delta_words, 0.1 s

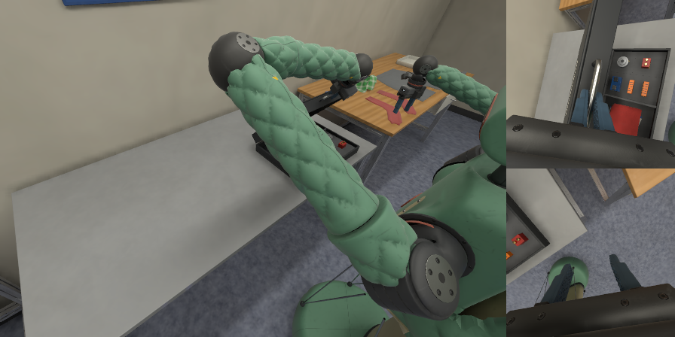R 758 531 1012, 0 100 0, 94 0 33, 61. L 357 424 918, -4 77 64, 53 56 -64, 10. Base. Camera 772, 3 69 72, 100 -4 0

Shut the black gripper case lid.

R right 0 L right 11 down 12 near 15 tipaway 1 tipleft 1 close 2 B500500500
